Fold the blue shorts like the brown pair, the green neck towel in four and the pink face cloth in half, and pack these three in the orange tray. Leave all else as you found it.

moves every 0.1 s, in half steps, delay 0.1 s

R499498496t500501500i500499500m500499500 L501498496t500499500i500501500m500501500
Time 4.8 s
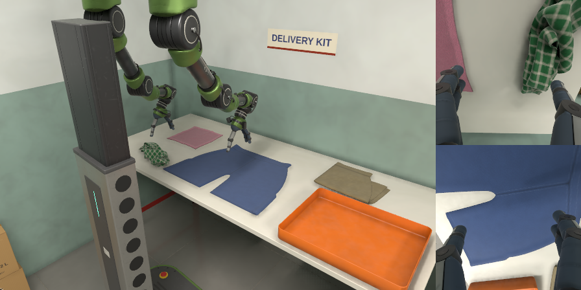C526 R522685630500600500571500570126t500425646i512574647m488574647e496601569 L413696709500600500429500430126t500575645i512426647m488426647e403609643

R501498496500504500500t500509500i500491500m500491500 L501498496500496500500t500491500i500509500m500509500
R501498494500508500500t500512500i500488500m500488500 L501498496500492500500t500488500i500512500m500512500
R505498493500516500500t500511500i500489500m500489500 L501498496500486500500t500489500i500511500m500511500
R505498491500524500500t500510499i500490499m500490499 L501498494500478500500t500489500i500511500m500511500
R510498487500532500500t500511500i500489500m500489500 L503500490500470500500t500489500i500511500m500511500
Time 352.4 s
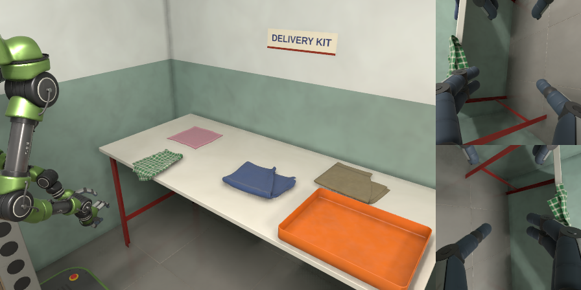C526 R356746576519549585531415542051t500466645i512535646m488534646e333655467 L335746596583548527465585460092t500555646i512446647m488446647e221659593

R506482515486486464500t500496501m500502500 L510486536502500498500
R506482519485484460500 L509486537502500496500t500501500m500499500
R506480519485482458500 L509486539504500497500
R505480521485484458500t500499500 L511486540504500497500
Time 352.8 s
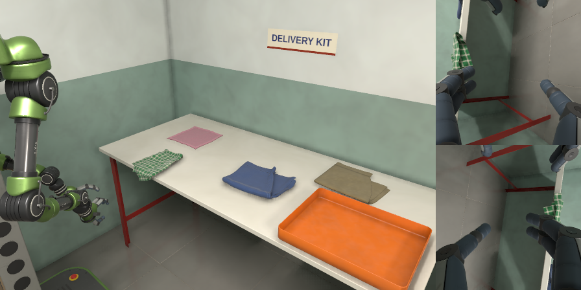C526 R357743578521551583510414550054t500464646i512535646m488535646e344656466 L336744601584546528465586462099t500559645i512443647m488443647e221659586

R505480523487484458500 L509486539502500496500
R507482525487484458500 L509486539502500496500
R507482525485484458500 L507486537502500496500
R507484525485484458500 L507486537
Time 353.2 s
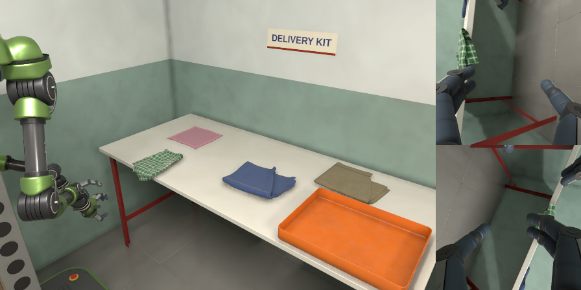C526 R358740582525552582484419556056t500463646i512535646m488536646e353658470 L338741608585544528467587463100t500559645i512443647m488442647e223660578

R505484525485484460500 L505488537504500497500
R507484525485484460500 L505488537
R507484527485484460500 L505488537504500497500
R507486527485484458500 L507488537
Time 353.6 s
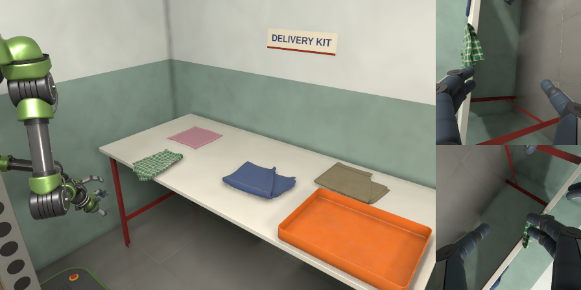C526 R359737586530552580460431560056t500463646i512535646m488536646e358660476 L339739614586542529469588465100t500559645i512443647m488442647e227661573

R506486529485482458500 L505490537502500496500
R506488529485482458500 L505490537502500496500
R506488529485484460500 L503490537
R506490529487484460500 L504490535504500499500
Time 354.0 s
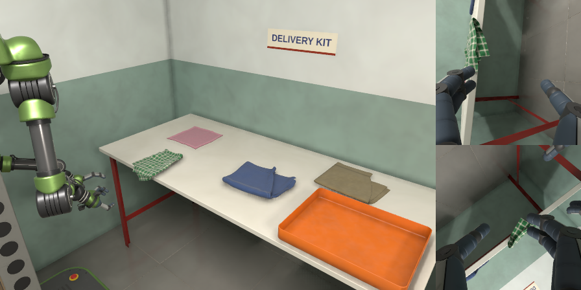C526 R361735591534551579438449560056t500463646i512535646m488536646e358663483 L340737621587540530470589467100t500559645i512443647m488442647e231661569

R508490529487484460500 L504490535504500497500
R508492531485484458500 L504492535
R508492531485484458500 L502492534502500496500
R508494531485484458500 L502494534502500498500
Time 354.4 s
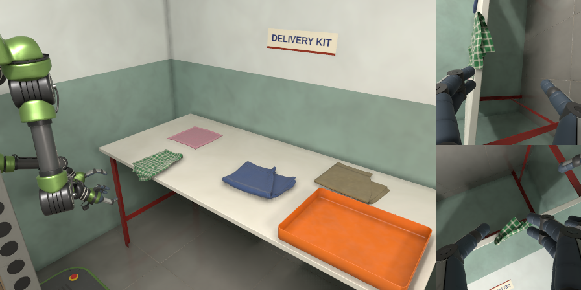C526 R362733596539549578423470556056t500463646i512535646m488536646e357665489 L341735627588538530472591469100t500559645i512443647m488442647e235662567

R508494531483482460500 L500494534502500496500
R508494533481482461500 L502494534
R508494535479484463500 L500494532502500496500
R510494536479484463500 L500494532504502497500
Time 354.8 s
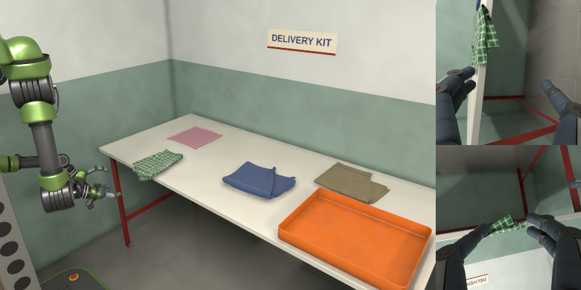C526 R364732601542547578413495550056t500463646i512535646m488536646e355667495 L341734633588536531474592470100t500559645i512443647m488442647e240664566

R509494537479484463500 L500494532
R509494537479484461500 L500494532
R509494539479484461500 L500494532502500498500
R509496541479484461500 L500494532502500496500
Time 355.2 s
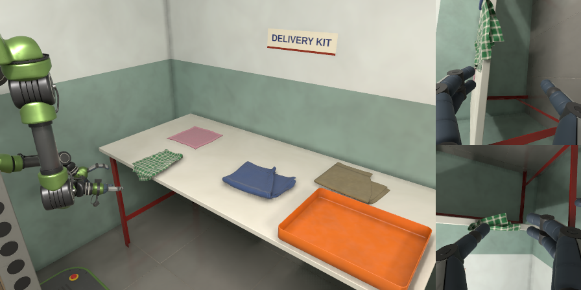C526 R365731608545547576411521540056t500463646i512535646m488536646e352669501 L341733638589534530475592472100t500559645i512443647m488442647e244665567

R511496544479484463500 L500494532502502496500
R511496544479484463500 L498494532502502496500
R513496544479484463500 L498496532504502497500
R510496546479484463500 L498496532
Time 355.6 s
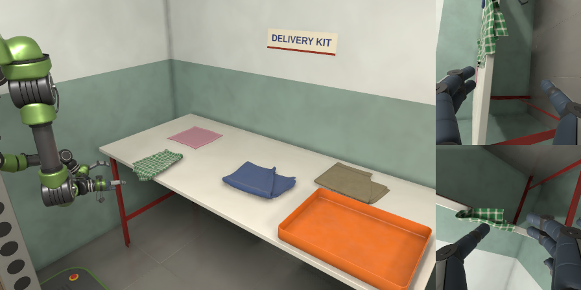C526 R367730615548546574415545528056t500463646i512535646m488536646e349669508 L341732644590532530476593473100t500559645i512443647m488442647e248666568

R512496546479484463500 L498496532
R512496548477484463500 L496494530502500496500
R512496550477484461500 L496494530502502496500
R512496550479484461500 L496496530502502496500
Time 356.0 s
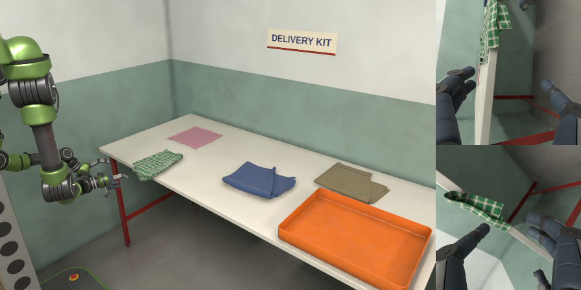C526 R369730623552545573425565512056t500463646i512535646m488536646e346670515 L341732650591530530477594475100t500559645i512443647m488442647e251667570

R512496550479484463500 L496496530502502496500
R513496552479484463500 L496498530
R513498552479484463500 L496496530504500497500
R513498552479484463500 L494498530
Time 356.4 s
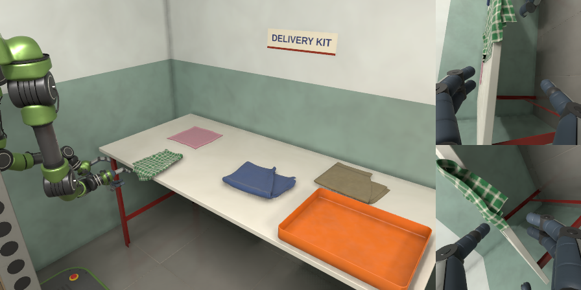C526 R372729632555542572442581496056t500463646i512535646m488536646e345670522 L340731655592527529480595476100t500559645i512443647m488442647e254668572

R513498552479484463500 L492498527504502497500
R512498548480484467500 L495496526
R511498542482486469500 L495498522
R508500533487490476500 L496498516502500498500
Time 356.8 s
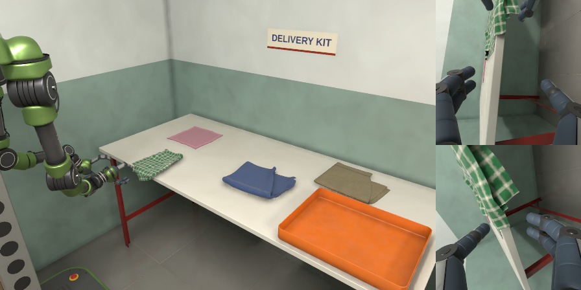C526 R374729641557539572462590481056t500463646i512535646m488536646e344669531 L339731660592525529481596478100t500559645i512443647m488442647e257668575

R507498525490492483500 L496498512
L497498506
hold
hold
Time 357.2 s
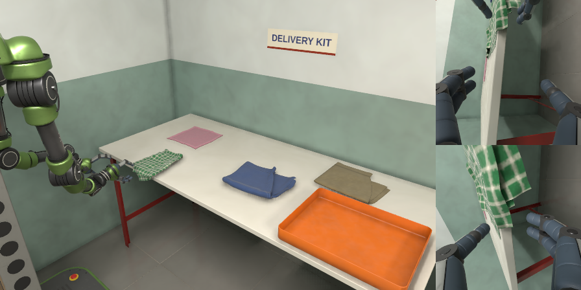C526 R375729647558538573474593473056t500463646i512535646m488536646e344668536 L339731663593524529482596479100t500559645i512443647m488442647e258669576

hold
hold
hold
L500500498
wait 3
R500498500 L500498498
R503498504
R507498507
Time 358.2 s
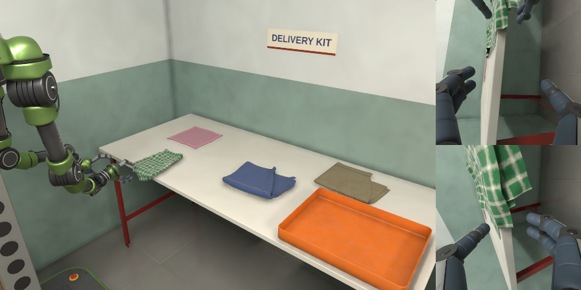C526 R375729647557538573474593473056t500463646i512535646m488536646e344668536 L339731663593524529482596479100t500559645i512443647m488442647e258669576

R509500507
R509500507
R509498509
R509498509
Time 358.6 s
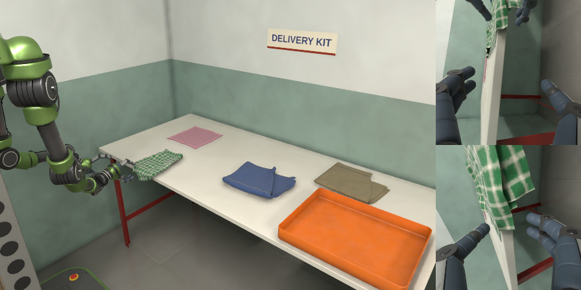C526 R377729648557538573474593473056t500463646i512535646m488536646e344667538 L339731663593524529482596479100t500559645i512443647m488442647e258669576

R511498509
R511498507
R511498507
R509498507
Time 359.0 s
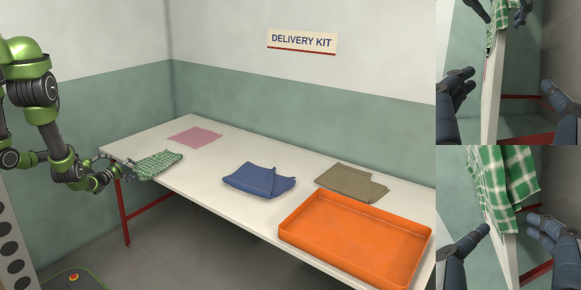C526 R379729650557538573474593473056t500463646i512535646m488536646e345667540 L339731663593524529482596479100t500559645i512443647m488442647e258669576

R509498509
R509498509
R511498509
R509496507
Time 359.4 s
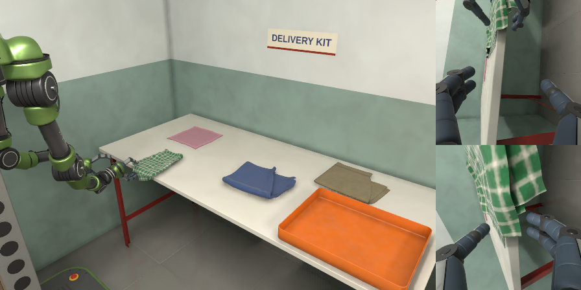C526 R380729652557538573474593473056t500463646i512535646m488536646e345666542 L339731663593524529482596479100t500559645i512443647m488442647e258669576

R507492505
R504488502
R502486500
R500484500
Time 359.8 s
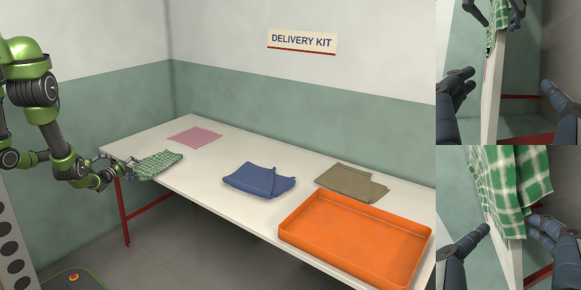C526 R382728653557538573474593473056t500463646i512535646m488536646e346666543 L339731663593524529482596479100t500559645i512443647m488442647e258669576

R498484498
R498484498
R499484496
R497484496
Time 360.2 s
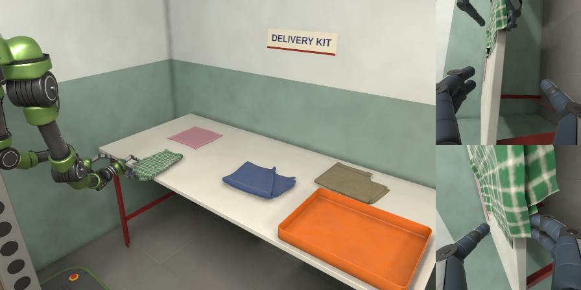C526 R382725653557538573474593473056t500463646i512535646m488536646e346667541 L339731663593524529482596479100t500559645i512443647m488442647e258669576

R497484496
R497484496
R497482496
R497486494
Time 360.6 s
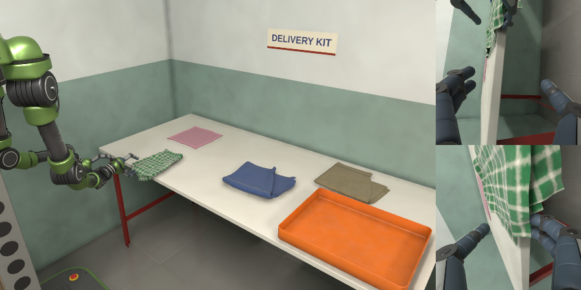C526 R381723653557538573474593473056t500463646i512535646m488536646e346667538 L339731663593524529482596479100t500559645i512443647m488442647e258669576

R495488493
hold
R498494498500500498500
hold
